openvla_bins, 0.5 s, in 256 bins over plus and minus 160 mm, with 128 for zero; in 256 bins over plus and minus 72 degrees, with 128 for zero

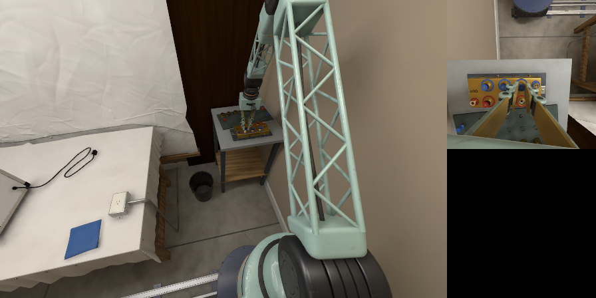R 157 -157 1124, 0 64 77, -100 4 -3, 18. Camera 859, 0 -64 -77

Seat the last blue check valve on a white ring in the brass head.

128 132 133 128 128 128 19
